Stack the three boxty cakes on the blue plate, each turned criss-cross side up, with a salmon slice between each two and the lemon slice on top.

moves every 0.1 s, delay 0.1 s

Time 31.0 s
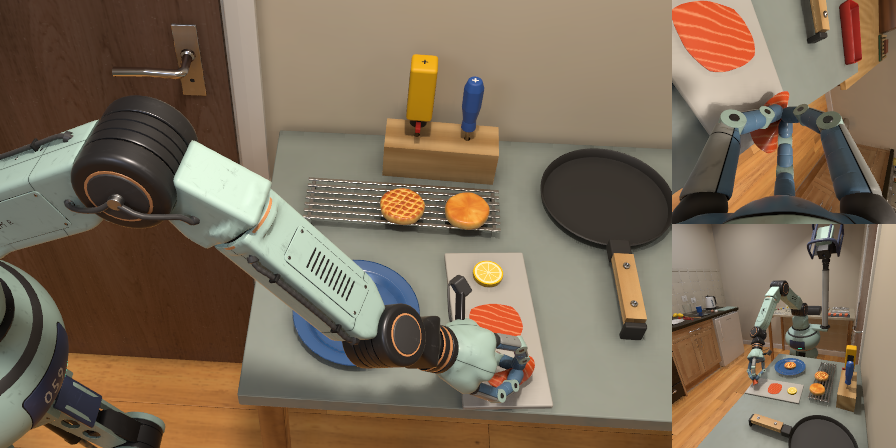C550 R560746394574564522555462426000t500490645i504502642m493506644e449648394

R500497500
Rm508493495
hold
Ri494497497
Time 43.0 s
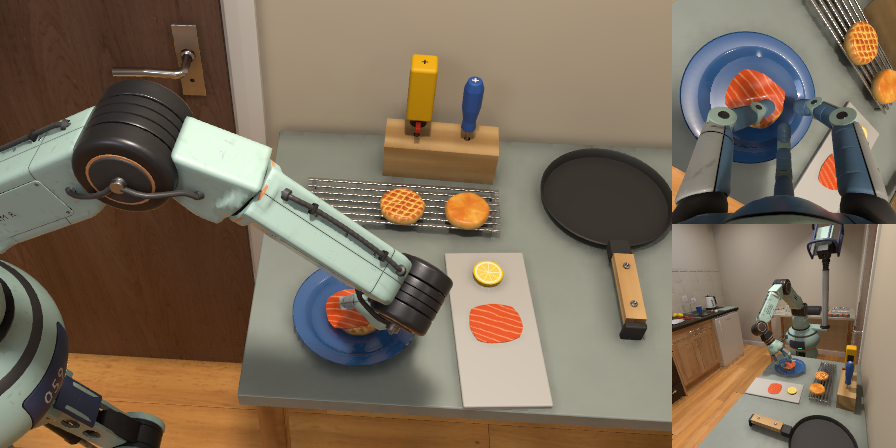C550 R515746424490581558597496523027t500478646i519511646m482510647e449647398

hold
Rt500499500i502501500m498501500
R501499504499498499500
R502497509497495498500t500495500i505502500m496502500
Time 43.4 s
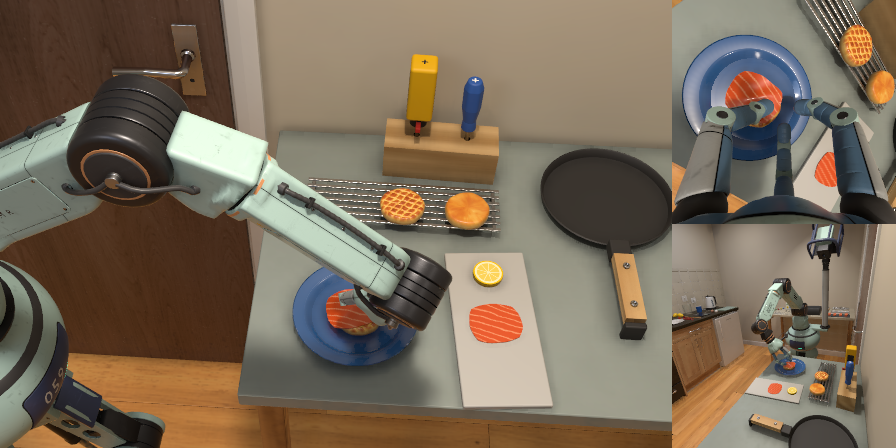C550 R515746424490581558597496523028t500478646i519511646m481511646e449647398

R504495517495491496500
R506494525493487494500t500494500i505503500m495503500
R508492531491483493500t500494500i505503500m494503500
R509490535490481492500t500494500i505503500m494503500
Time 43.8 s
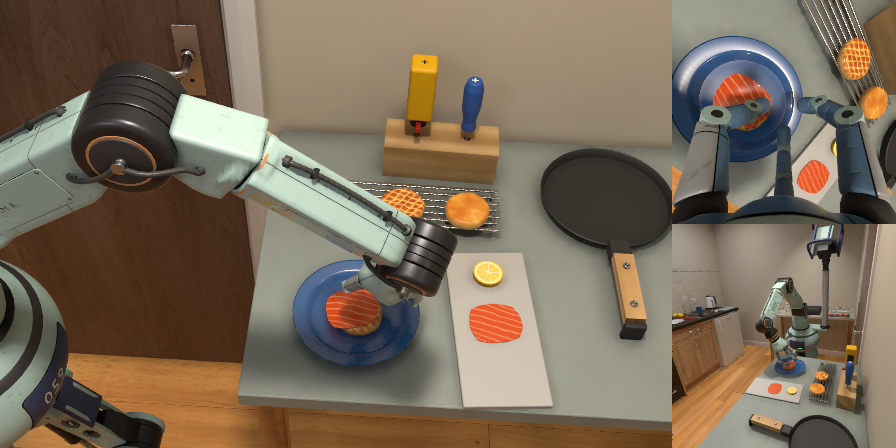C550 R516744431488586550593492536037t500473646i523513646m477513647e449646404

R509491537489480492500t500492500i507504500m493504500
R509492538489480492500t500495500
R509494538489480491500t500491500i508505500m492505500
R508496537489480491500t500495500i505503500m495503500
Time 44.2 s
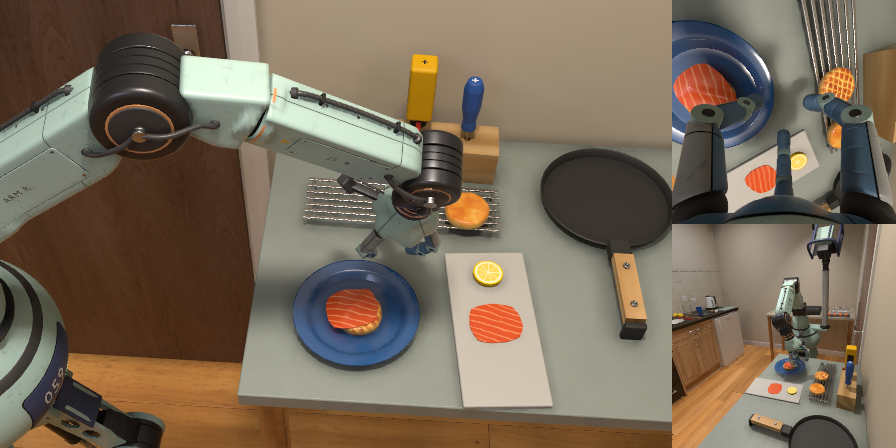C550 R520740446486594532577490564053t500464646i530517646m470517647e450647416

R508497538489479491500t500490500i509505500m491505500
R508498537489480491500t500495500i505503500m495503500
R508502534490482492500t500491500i509505500m491505500
R507507531491484493500t500495500i505503500m495503500
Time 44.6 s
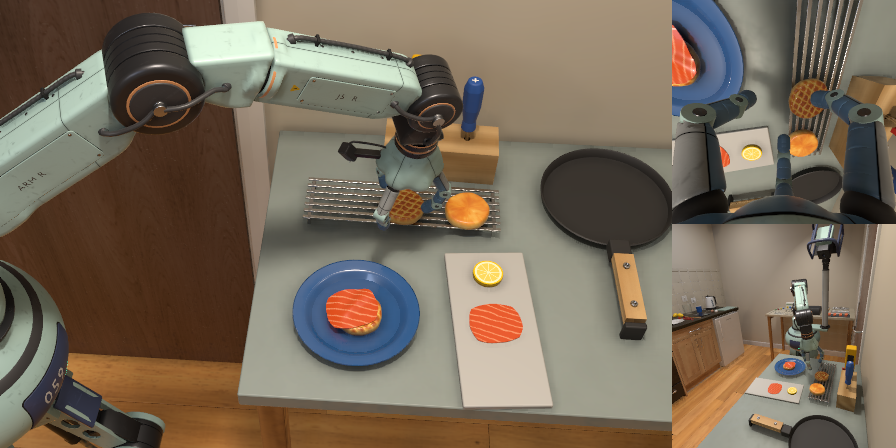C550 R524739462492599512552494585072t500455646i538522646m462522647e450650429

R505513523493488494500t500493500i506504500m494504500
R503516516496491496500t500496500
R502515508498496498500
R501512502499499499500
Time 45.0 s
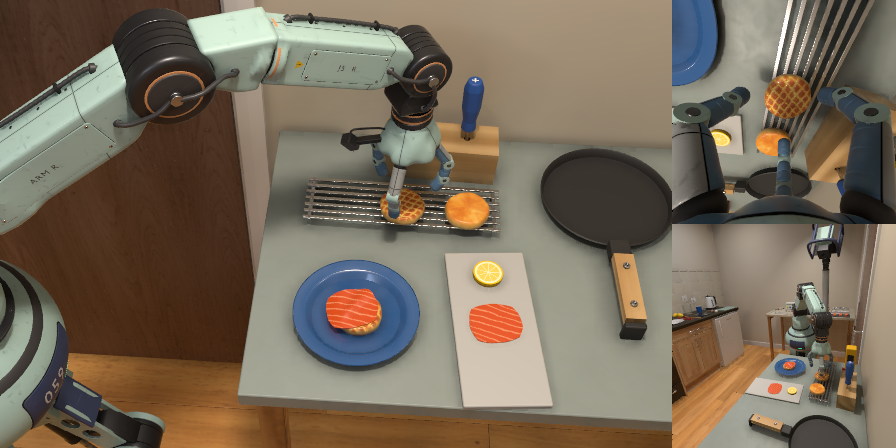C550 R526744472499600501533500594086t500449647i544526646m456525647e451656438

R500507500
hold
hold
hold
